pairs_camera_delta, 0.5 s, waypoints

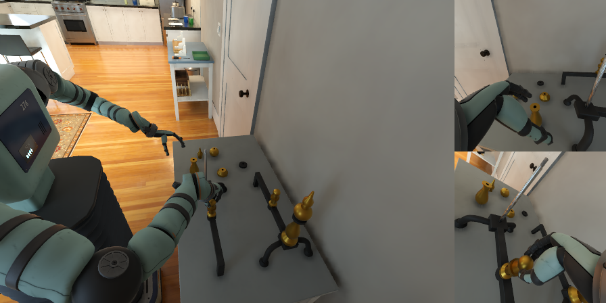R -56 182 742, -8 77 63, 60 -47 65, 23, tips 10 21 104, 18 57 105, 3 57 105. L -235 -11 926, 42 89 18, -68 44 -59, 73, tips 13 3 105, 18 -82 106, 3 -82 106. Base. Camera 1552, 6 -76 -64

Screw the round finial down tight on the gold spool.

R: position x=+1 y=+0 z=+1 rotation rx=-3.8 ry=+45.0 rz=+36.4 grip=-14 thumb thumb_x=+4 thumb_y=+15 thumb_z=-4 index index_x=-1 index_y=-10 index_z=-2 middle middle_x=+0 middle_y=-6 middle_z=-2 | L: position x=-1 y=-1 z=+0 rotation rx=+0.3 ry=+0.1 rz=+0.1 grip=-1 thumb thumb_x=+0 thumb_y=+0 thumb_z=+0 index index_x=+0 index_y=+0 index_z=+0 middle middle_x=+0 middle_y=+0 middle_z=+0 | base forward=+0 left=+0 turn_left=+0.0
